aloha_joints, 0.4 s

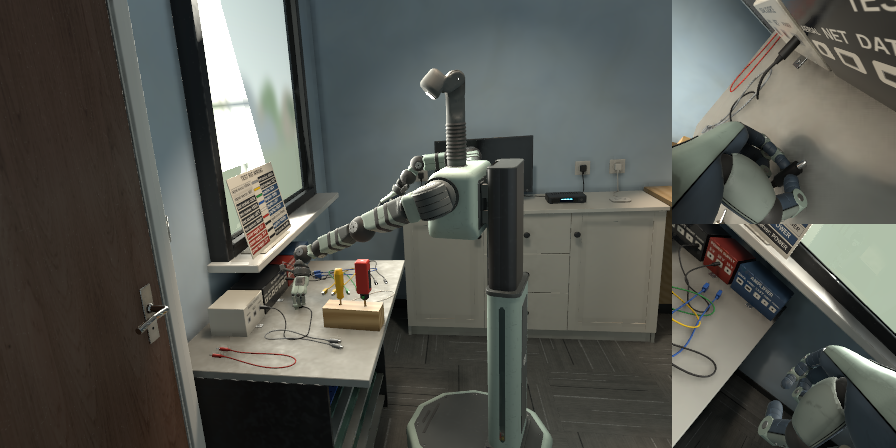R joints 138 82 40 106 47 -5 -72, 479 -382 193, -3 17 -99, 98 17 0, 9, tips 15 24 90, 14 55 92, 5 37 62, -8 34 56. L joints 72 -14 -29 16 27 -77 105, 585 238 -1, 4 2 -100, 39 -92 0, 3, tips 14 -27 90, 15 -47 92, 5 -37 53, -8 -35 47. Torso joints 736. Base. Camera -387 1612 739, 48 -84 -25, -88 -47 -8
[1.253, -0.237, -0.499, 0.279, 0.475, -1.343, 1.840, 0.03, 0.014, -0.027, 0.090, 0.015, -0.047, 0.092, 0.005, -0.037, 0.053, -0.008, -0.035, 0.047, 2.403, 1.423, 0.690, 1.843, 0.823, -0.084, -1.256, 0.12, 0.015, 0.024, 0.090, 0.014, 0.055, 0.092, 0.005, 0.037, 0.062, -0.008, 0.034, 0.056, 0.736, 0.000, 0.000, 0.000]

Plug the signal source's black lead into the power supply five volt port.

[1.253, -0.236, -0.497, 0.280, 0.477, -1.340, 1.838, 0.05, 0.014, -0.026, 0.090, 0.015, -0.048, 0.092, 0.005, -0.038, 0.053, -0.008, -0.035, 0.047, 2.402, 1.422, 0.690, 1.842, 0.822, -0.084, -1.256, 0.12, 0.015, 0.024, 0.090, 0.014, 0.055, 0.092, 0.005, 0.037, 0.063, -0.008, 0.034, 0.056, 0.736, 0.000, 0.000, 0.000]
